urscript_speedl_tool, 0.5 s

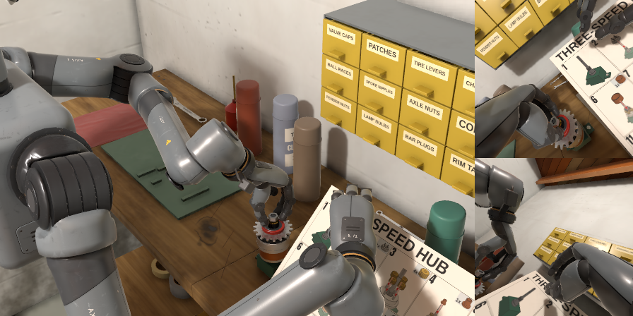R 150 649 815, 16 56 81, 8 -83 55, 12, tips 17 32 124, 25 61 124, 6 61 124, -14 61 121. L 32 739 928, 1 100 -2, -83 0 -56, 21, tips 17 -28 123, 25 -66 125, 6 -65 125, -13 -40 66. Base. Camera 1780, -3 54 84, 100 5 0

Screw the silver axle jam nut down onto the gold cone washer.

speedl(in_tool([0.000, 0.000, 0.000, 0.00, 0.00, 0.00]), a=5) # right
rq_move(222) # right
set_thumb([0.000, 0.000, 0.000]) # right
set_index([0.000, 0.000, 0.000]) # right
set_middle([0.000, 0.000, 0.000]) # right
set_ring([0.000, 0.000, 0.000]) # right
speedl(in_tool([0.002, 0.001, -0.001, 0.01, 0.01, -1.35]), a=5) # left
rq_move(198) # left
set_thumb([0.000, 0.000, 0.000]) # left
set_index([0.000, 0.000, 0.000]) # left
set_middle([0.000, 0.000, 0.000]) # left
set_ring([0.000, 0.000, 0.000]) # left
set_base([0.000, 0.000, 0.000])
